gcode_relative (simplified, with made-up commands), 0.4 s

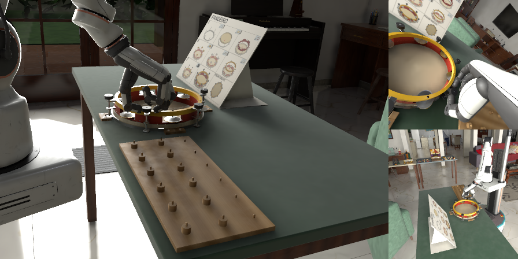R 499 159 55, 0 0 -100, 89 -46 0, 14, tips 25 41 154, 24 92 157, 9 62 105, -14 57 91, -30 56 84. Base. Camera -70 -664 426, 62 69 -38, 76 -65 6

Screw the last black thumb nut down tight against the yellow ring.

G91 G1 X-0.4 Y-0.1 Z0.0 A-0.1 B0.0 C19.4 S13.4
M100 (thumb) 0.6 -0.2 1.1
